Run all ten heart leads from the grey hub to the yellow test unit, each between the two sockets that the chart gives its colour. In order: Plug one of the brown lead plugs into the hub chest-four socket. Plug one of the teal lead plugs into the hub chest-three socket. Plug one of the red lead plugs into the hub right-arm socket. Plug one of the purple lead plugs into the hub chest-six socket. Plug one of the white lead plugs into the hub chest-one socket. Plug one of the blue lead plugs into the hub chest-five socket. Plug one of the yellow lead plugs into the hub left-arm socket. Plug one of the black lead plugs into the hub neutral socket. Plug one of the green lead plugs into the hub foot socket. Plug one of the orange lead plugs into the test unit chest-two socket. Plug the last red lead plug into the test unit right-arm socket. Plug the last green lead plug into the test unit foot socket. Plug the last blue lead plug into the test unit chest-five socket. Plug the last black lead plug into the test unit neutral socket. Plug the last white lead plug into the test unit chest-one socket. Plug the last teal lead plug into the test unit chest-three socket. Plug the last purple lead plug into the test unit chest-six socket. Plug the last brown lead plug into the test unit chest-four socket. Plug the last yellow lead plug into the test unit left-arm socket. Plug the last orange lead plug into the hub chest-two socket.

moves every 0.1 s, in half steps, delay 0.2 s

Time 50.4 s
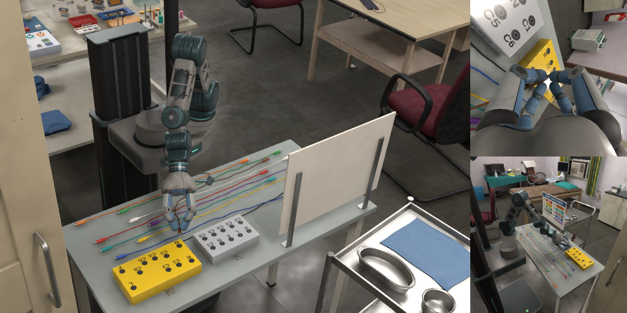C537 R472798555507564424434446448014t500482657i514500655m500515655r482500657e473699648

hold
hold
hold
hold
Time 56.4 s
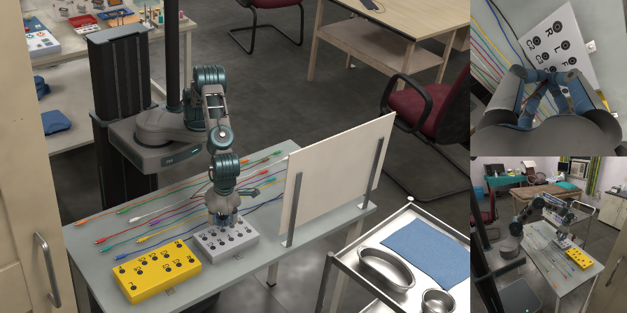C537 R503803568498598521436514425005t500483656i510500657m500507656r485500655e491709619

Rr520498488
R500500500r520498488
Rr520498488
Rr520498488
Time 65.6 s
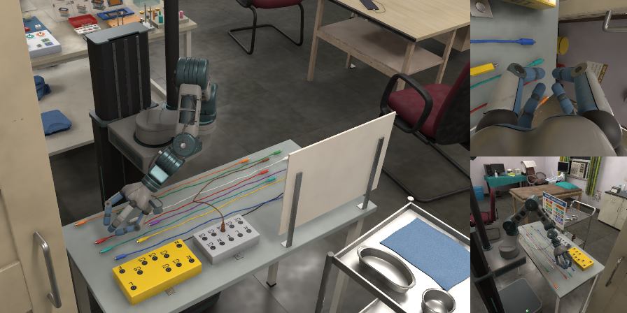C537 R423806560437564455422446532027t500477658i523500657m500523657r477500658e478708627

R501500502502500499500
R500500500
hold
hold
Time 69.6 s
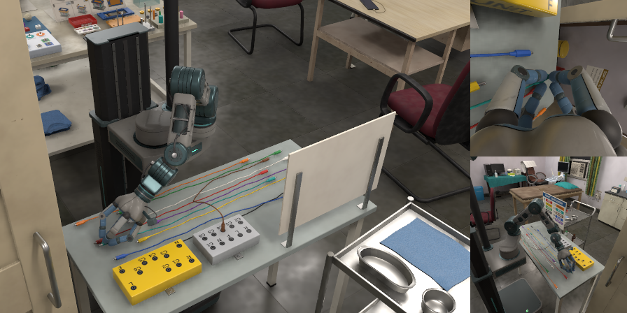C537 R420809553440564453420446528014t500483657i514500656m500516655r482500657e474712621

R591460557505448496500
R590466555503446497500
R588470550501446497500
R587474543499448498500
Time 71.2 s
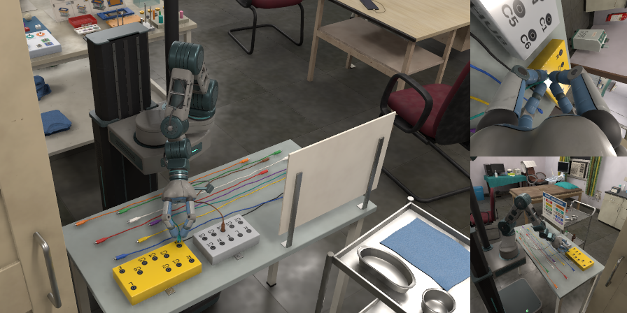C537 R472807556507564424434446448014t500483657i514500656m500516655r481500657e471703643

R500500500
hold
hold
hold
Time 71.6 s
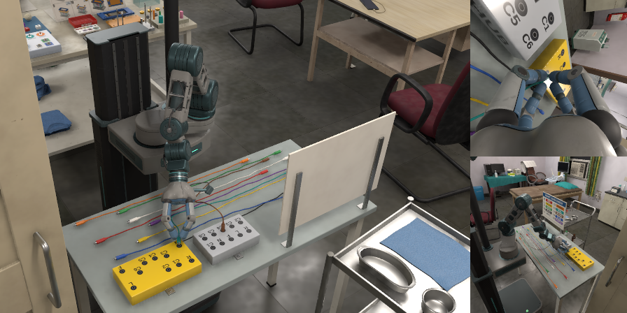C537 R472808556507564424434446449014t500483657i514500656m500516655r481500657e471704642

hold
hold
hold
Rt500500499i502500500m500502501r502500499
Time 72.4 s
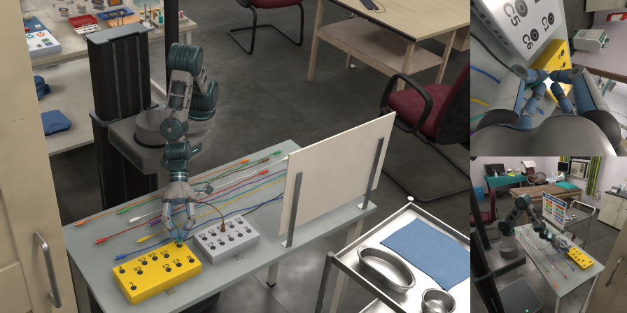C537 R472808556507564424434446448019t500481657i517500656m500519656r480500657e471704642

R500502500t500499500
R499508503
R499514503t500506500i495500500m500496500r504500500
R500516504t500505500
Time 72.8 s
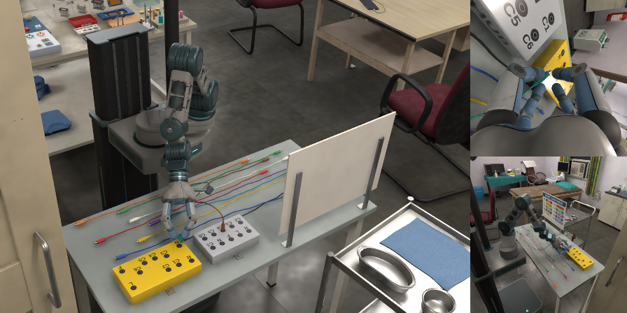C537 R472808556507564424434446448026t500477658i523500657m500522657r478500657e471704642

R500514506t500505500i495500500m500495500
Rt500499500i495500500m500495500r498500500
Ri495500500m500495500
R498500501i495500500m500495500
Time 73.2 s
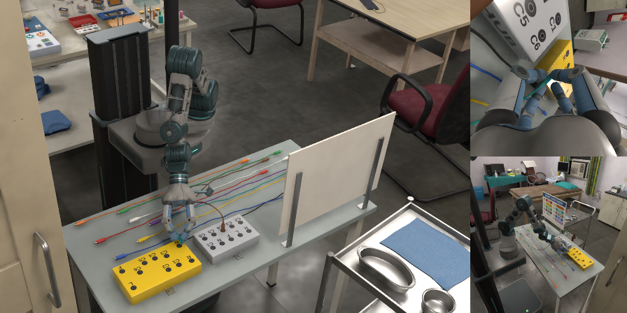C537 R472811557507564424434446448017t500482658i518500657m500518657r481500657e470706640

R499500503i500500499m500495500
R500500504i501500499m500495500
R498498507t500501500i498500499m500499500
R499490509t500505498i492500497m500494497r506500498
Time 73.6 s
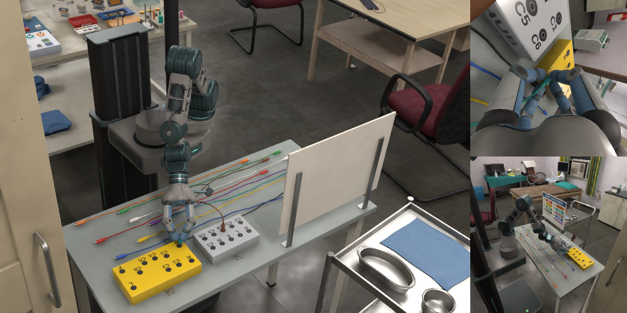C537 R472811558507564424434446449014t500480658i516500658m500513658r478500657e470706641

R499480509t500506497i489500496m500492495r509500496
R500466506t500506497i489500496m500491495r510500496
R500462504t500505498i490500496m500491495
R499474503t500505498i490500495m500490495r505500498
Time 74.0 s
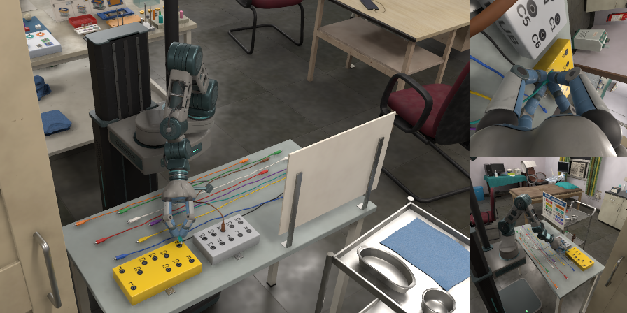C537 R472808559507564424434446448007t500484656i511500656m500510656r483500655e470704643

Rt500505498i489500494m500489494r506500498
Ri488500493r507500497
Rt500505497m500488493r508500496
Rt500506497i487500493r508500496
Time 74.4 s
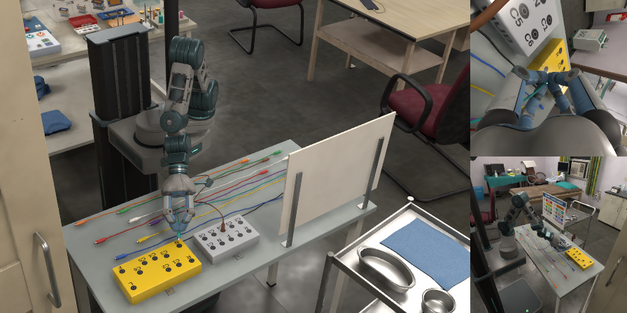C537 R472804560507564424434446448005t500486655i510500656m500510656r485500655e471701647

Rm500487493
Rr509500496
Rm500487492
hold
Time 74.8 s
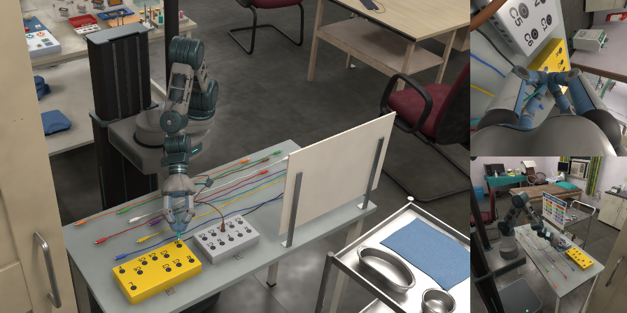C537 R472804560507564424434446448004t500486655i510500656m500509656r485500655e471701647

Rr509500495
hold
hold
R505474502512498504500t500512494i478500486m500478486r517500490
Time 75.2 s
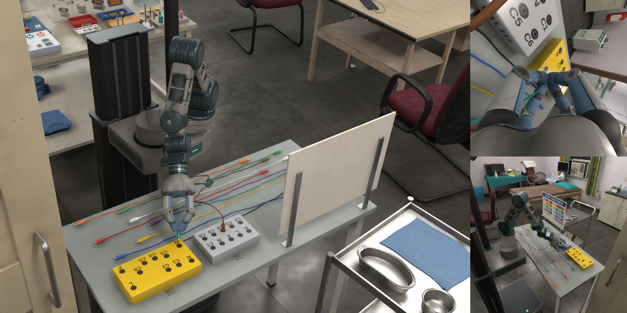C537 R472804560507564424434446448004t500486655i510500656m500509656r486500655e471701647

R514450503524494508500t500514492i475500483m500476483r520500487
R526434507536490510500t500514492i475500483m500475483r521500487
R539432513545488511500t500514492i474500482m500474482r521500487
R549438515549488511500t500515491i473500481m500473481r522500486
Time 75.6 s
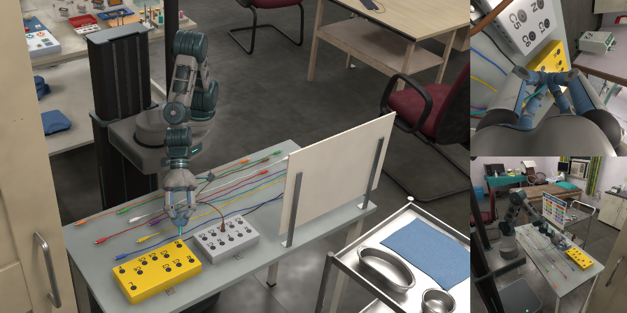C537 R474797561507572431437450441003t500487655i509500656m500509656r486500654e474697652

R557450519552486512500i472500480m500472480r523500485
R561462519550486513500t500516490i471500479m500471479r524500484
R564470520551486515500t500517490i471500478m500470478r525500483
R568482521549486515500t500517489i470500477m500469476r526500482
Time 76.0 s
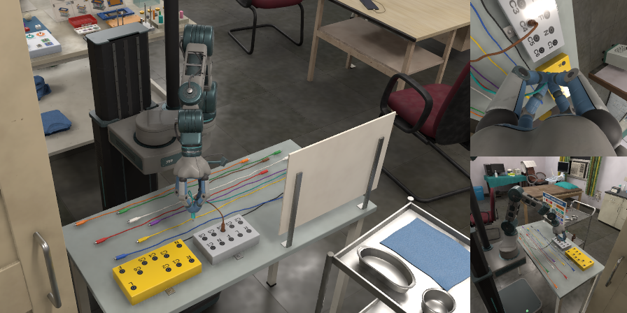C537 R484786565505592460447469421002t500488655i509500656m500509656r487500654e480694656

R572494519550486517500t500518489i469500476r526500481
R574512519548486520500
R575530516547486521500
R572556513544486520500
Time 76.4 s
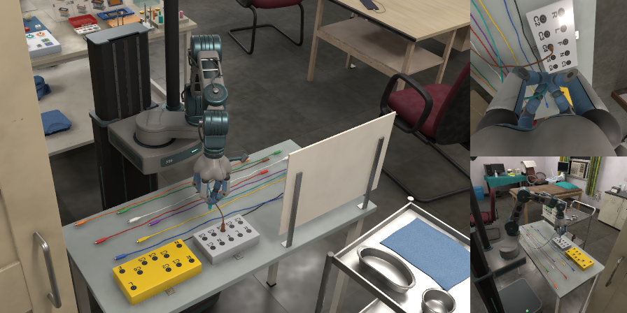C537 R497783570496600494458493410000t500488654i507500655m500507655r488500653e487697644

R561576509536488516500e563566407
R541578501521494511500e545558440
R521564498
R507536497
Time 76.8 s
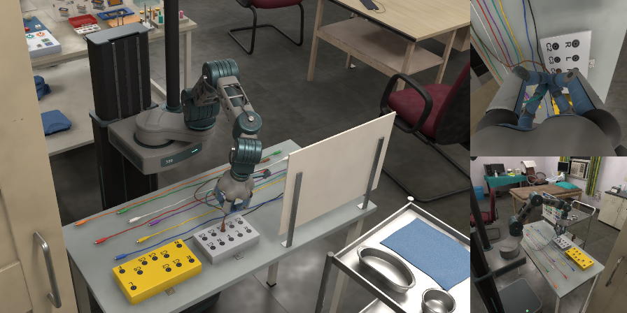C537 R510795572483596521465514407000t500489654i507500655m500507655r488500653e499707625

R502516499
hold
hold
hold
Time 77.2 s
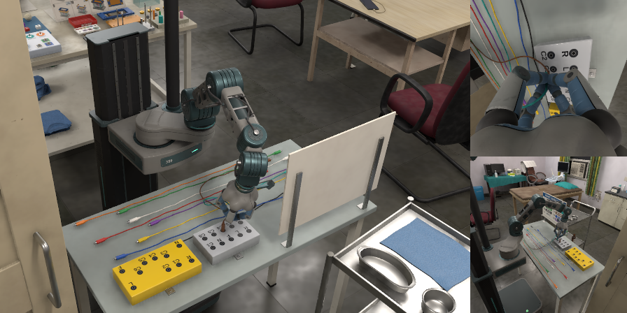C537 R512802572482596522465515407000t500489654i507500655m500507655r488500653e502713620

hold
hold
hold
hold
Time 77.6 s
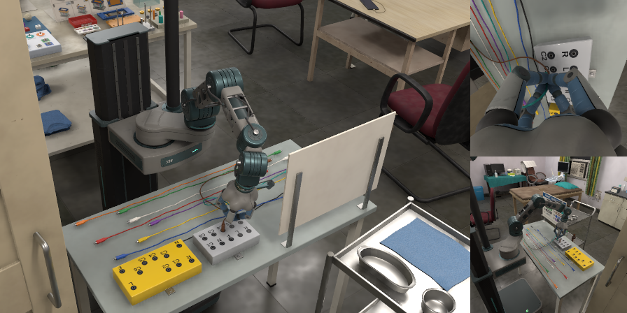C537 R512802572482596522465515407000t500489654i507500655m500507655r488500653e502713621

hold
hold
hold
hold
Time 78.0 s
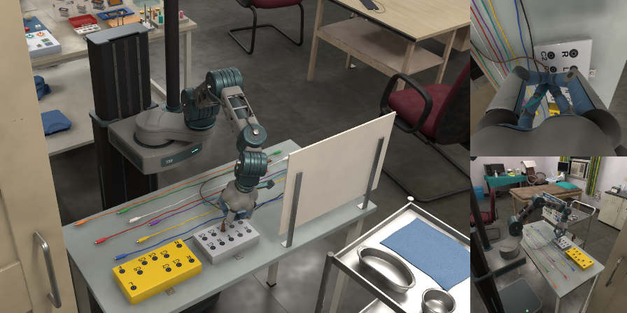C537 R512802572482596522465515407000t500489654i507500655m500507655r488500653e502713621

hold
hold
hold
hold
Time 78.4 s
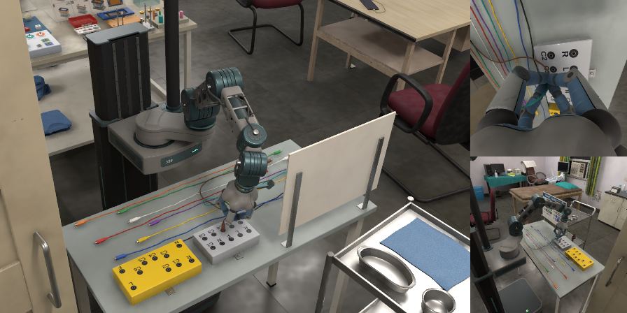C537 R512802572482596522465515407000t500489654i507500655m500507655r488500653e502713621

hold
hold
R500494500493500494500t500516490i472500478r524500483
R500486500487500488500i473500480m500472479r523500484
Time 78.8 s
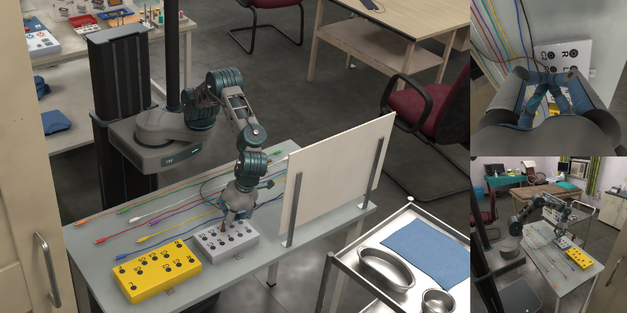C537 R512802572482596522465515407000t500489654i507500655m500507655r488500653e502713621

R500484504482500486500t500515491i474500481m500473480r522500485
R499488503482500486500t500514492i475500482m500474481r521500486
R501496502482500486500
R500498500482500486500m500475482r520500487
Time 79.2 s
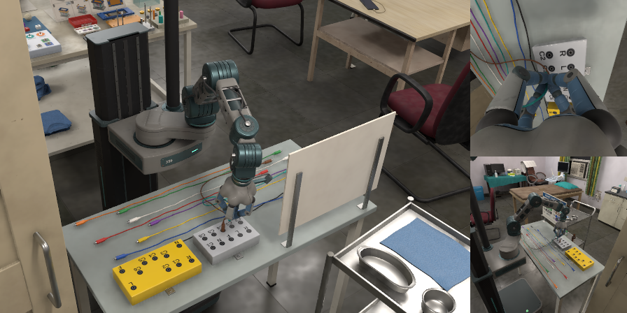C537 R512800572490599512466508406000t500488654i507500655m500507655r488500653e499709626

R499502503482500486500t500513492i476500483
R499506503484500487500
R498506501490500491500
R500502500496500495500
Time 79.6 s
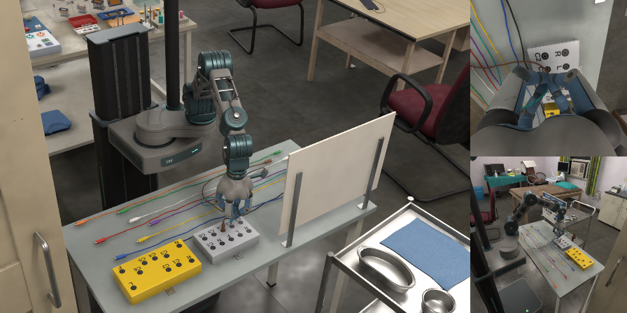C537 R513800572500600499467499406000t500488654i507500655m500508655r488500653e494705635

hold
hold
hold
hold
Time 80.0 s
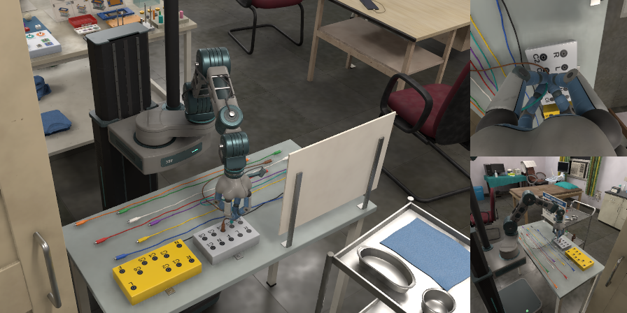C537 R513801572503600496467497406000t500488654i507500655m500507655r488500653e493704637

R500504500t500512493i478500485m500477484r518500489
R502506499t500511494i480500486m500479486r517500490
R502508499t500510494m500479486r516500490
R502510499t500510495i481500488m500480487r515500491
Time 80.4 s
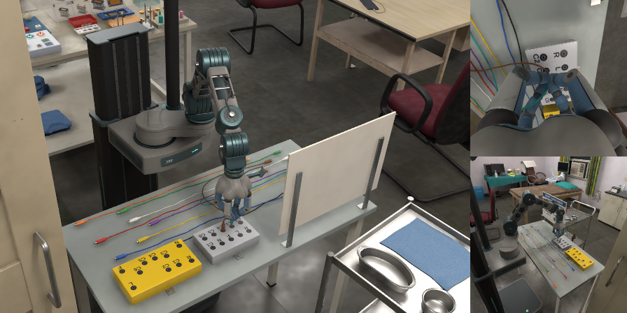C537 R513801572503600496467497406000t500488654i507500655m500508655r488500654e493704637

R500510500
R500508500i481500488m500480487
hold
Ri482500488r514500492
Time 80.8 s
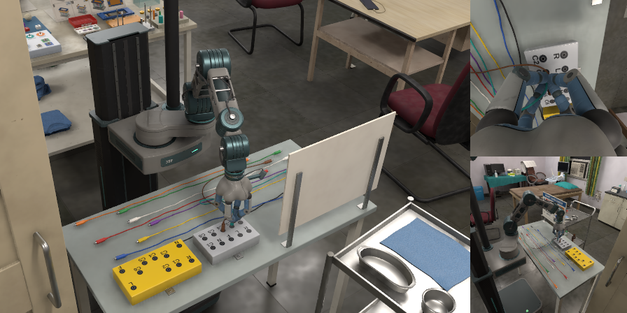C537 R513803572503600496467497406001t500488655i507500655m500508656r488500654e493704636

Rm500481488
hold
hold
R500510500
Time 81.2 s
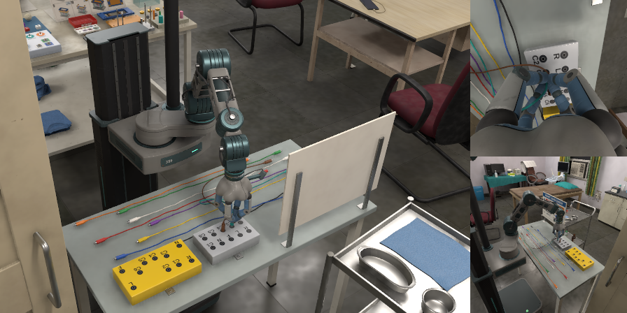C537 R513803572503600496467497406001t500488655i507500655m500508656r487500654e493705636

R500518500
R501524502
R501530502
R499528503
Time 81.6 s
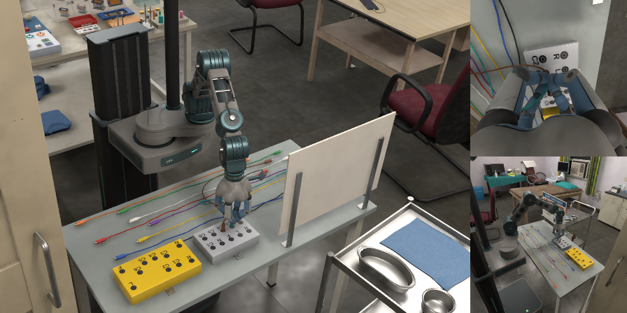C537 R513804572503600496467497406000t500488655i507500655m500507656r487500654e493705636

hold
hold
hold
hold
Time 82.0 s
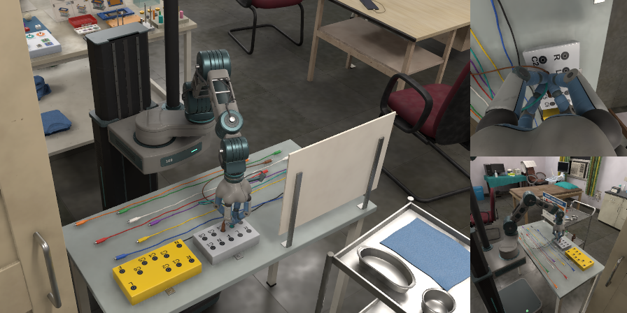C537 R513805572503600495467497406000t500488655i507500655m500507656r487500654e493705635

hold
hold
hold
hold
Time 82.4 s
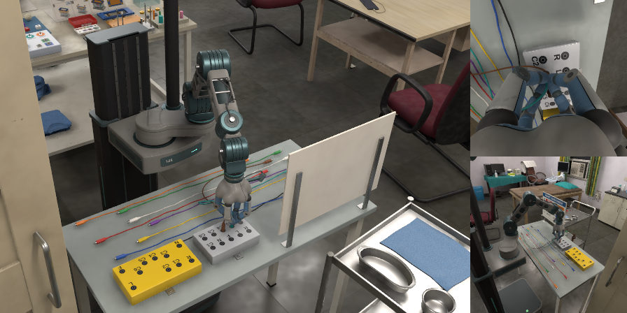C537 R513805572503600495467497406000t500488654i507500655m500507656r487500654e493705635

R500510500t500508496i485500491m500484490r512500493
R500502500t500501499i496500496m500495496r505500498
R500498500t500494502i509500501m500508500r496500502
R500494500t500490503i514500503m500514502r491500504
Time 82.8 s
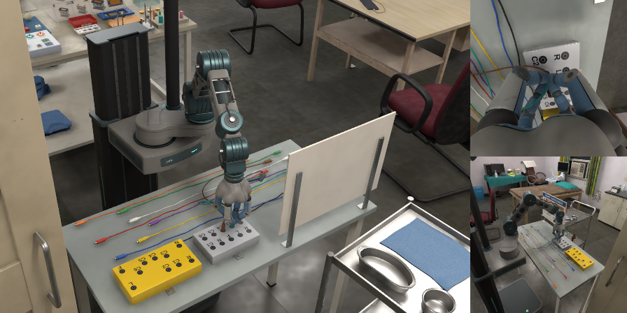C537 R513805572503600496467497406001t500488655i507500655m500508656r487500654e493705635

R500484500497500499500t500480502i521500502m500525502r480500503
R499472498t500485501i517500502m500525502r483500502
R498458501494500496500t500492500m500521500r491500500
R498448501490500491500t500499500i504500500m500514500r498500500
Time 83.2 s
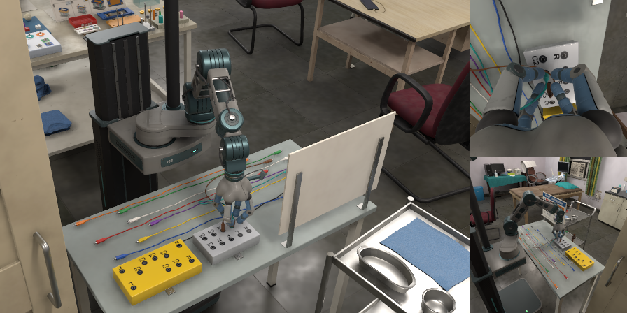C537 R513803572503600495467496406032t500473657i524500657m500524657r474500657e493704636

R499438503485500489500t500501500m500499500
R499432503482500488500m500493501
R499430503482500486500m500492500
R492434501482502488500t500504500i495500500m500496500r505500500
